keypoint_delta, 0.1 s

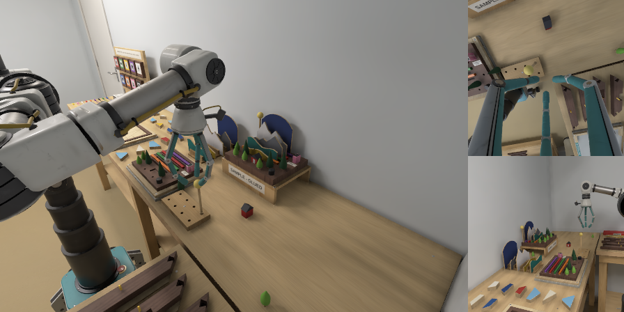R -115 362 536, -3 100 2, -12 1 -99, 34, tips 0 -24 199, 20 11 200, -20 12 199. Base. Camera 554, -1 48 88, 100 2 0

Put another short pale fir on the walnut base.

R545510438508502497498500499t500501500i500500500m500500500 B500500500
